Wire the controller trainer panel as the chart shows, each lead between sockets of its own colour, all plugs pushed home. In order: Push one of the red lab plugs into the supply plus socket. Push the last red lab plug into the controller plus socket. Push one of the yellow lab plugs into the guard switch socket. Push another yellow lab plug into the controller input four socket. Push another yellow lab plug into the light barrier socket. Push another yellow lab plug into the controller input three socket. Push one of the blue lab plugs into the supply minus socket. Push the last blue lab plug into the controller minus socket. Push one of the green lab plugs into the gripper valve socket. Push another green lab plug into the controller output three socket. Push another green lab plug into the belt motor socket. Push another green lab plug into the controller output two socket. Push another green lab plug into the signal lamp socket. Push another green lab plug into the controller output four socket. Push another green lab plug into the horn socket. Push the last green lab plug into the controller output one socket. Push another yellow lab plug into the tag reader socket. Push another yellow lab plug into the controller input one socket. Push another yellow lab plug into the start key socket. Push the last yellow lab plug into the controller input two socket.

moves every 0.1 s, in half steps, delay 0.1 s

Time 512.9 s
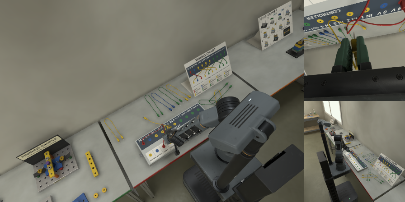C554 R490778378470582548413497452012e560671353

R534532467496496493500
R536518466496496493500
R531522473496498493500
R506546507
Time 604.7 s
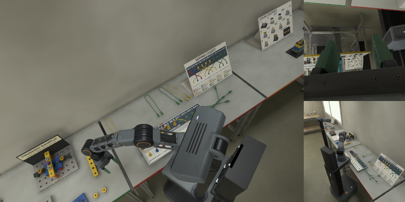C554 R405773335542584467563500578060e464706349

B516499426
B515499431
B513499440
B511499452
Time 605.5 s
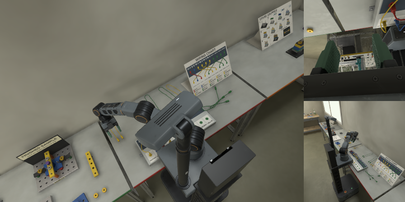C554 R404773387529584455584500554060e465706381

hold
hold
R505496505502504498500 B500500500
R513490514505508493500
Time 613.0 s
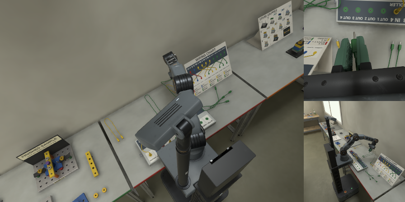C554 R522749466533583456426494433012e518689410

R526364497542494526500
R528368498544492526500
R526370499544490524500
R523378501543488522500
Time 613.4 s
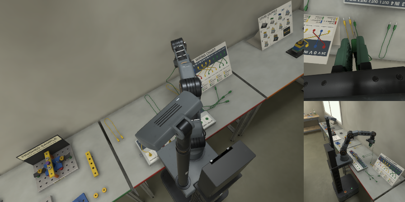C554 R528721466517597486431502428012e525676391

R517390503542486518500
R504416507536482515500
R489444515529478514500
R470474524521474514500
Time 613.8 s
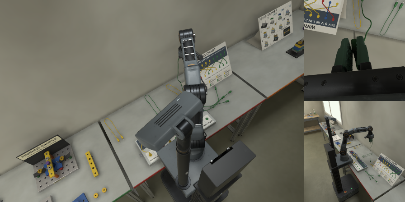C554 R530700466504599515438514423012e528671378

R455494532517470513500
R444504538515466511500
R439504541515464511500
R437502541517466513500
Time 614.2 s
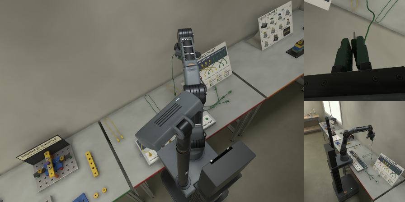C554 R521699473491596526456520413012e527671378

R437500540519466512500
R437498540519468512500
R437496540518468511500
R437496541520470510500
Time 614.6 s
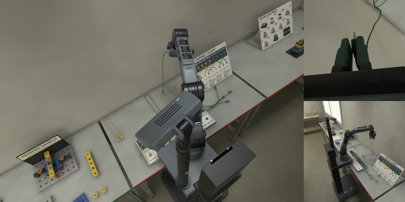C554 R507698482476591535476529407012e526672382

R439494539523472512500
R446500534520474510500
R457510527516476509500
R474532513510482508500
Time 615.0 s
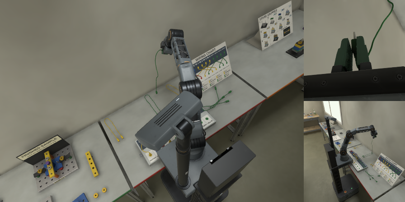C554 R496698489463583541492541409012e524674387

R493556495502486508500
R519584474493492507500
R538604457485498505500
R552616446483502506500
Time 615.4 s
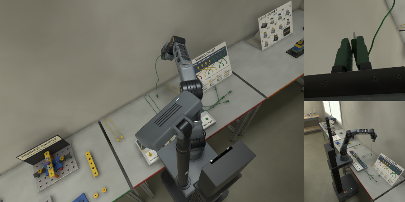C554 R496712487455581537498541409012e525674385

R557620441481506506500
R561618437481508506500
R562614436480510504500
R564610434482514504500
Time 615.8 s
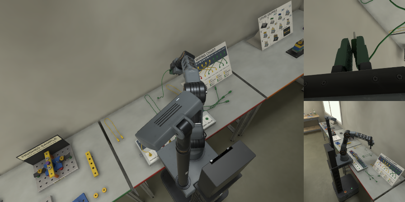C554 R508736475452583529492528404012e528672380

R566606433483516506500
R570600431483520506500
R573594428485522505500
R579586425485526505500
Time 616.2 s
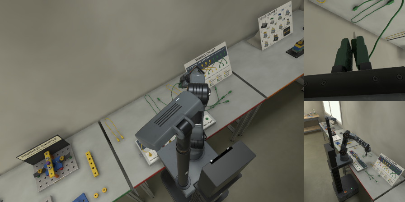C554 R522758461452584525478516404012e531672379

R582576420487530505500
R585564417489534504500
R589554416490538502500
R595542413492544502500
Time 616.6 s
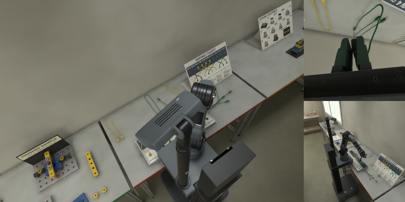C554 R539774444454584528457507410012e536671377

R596534413494548501500
R598530412494550501500
R597534417494550501500
R593546434498546500500
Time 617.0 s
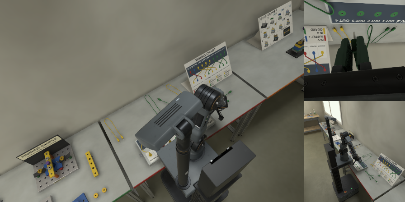C554 R559781426464585539429502430012e541671372

R577560458502534498500
R526568489500510498500
R474568511496490501500
R459550521496484501500
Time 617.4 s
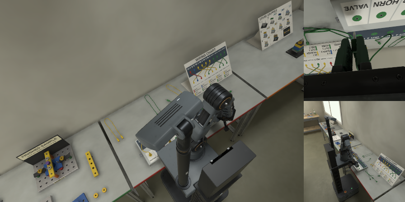C554 R570794419471585544418502443012e553675375

R473528518498488500500
R489510508
hold
hold
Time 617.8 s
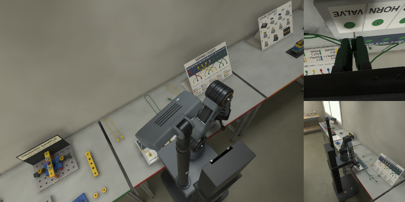C554 R565800422468585541422501437012e557678382

hold
R509508502502500500500
R513516502
R511518502502500500500
R504514501
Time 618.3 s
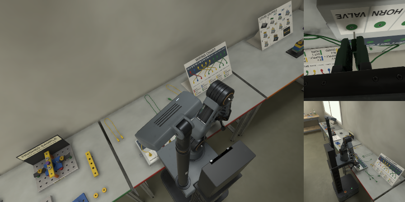C554 R566801422468585542422501437012e559680383

R500512500
R500512500
hold
hold
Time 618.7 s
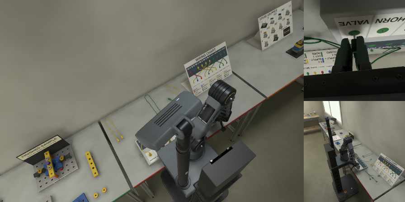C554 R567804422468585542422502437012e561681385

hold
R500510500
R500518500
R498522500
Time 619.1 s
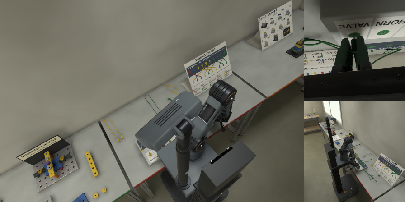C554 R567805422468585543422502437012e562682385

R498520500
R498516500
R500512500498500498500
hold
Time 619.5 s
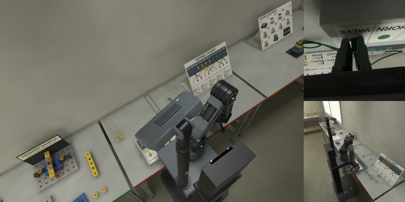C554 R567807422468584543422503437012e564684387

hold
R500500502500500500500
hold
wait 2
R500500502500500500515
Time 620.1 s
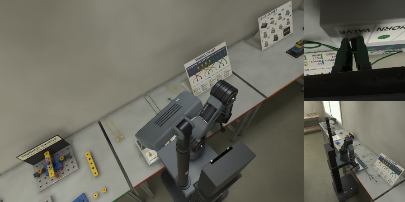C554 R567807422468584543422502437012e564684386

R500500502500500500512
hold
hold
hold
R500500498
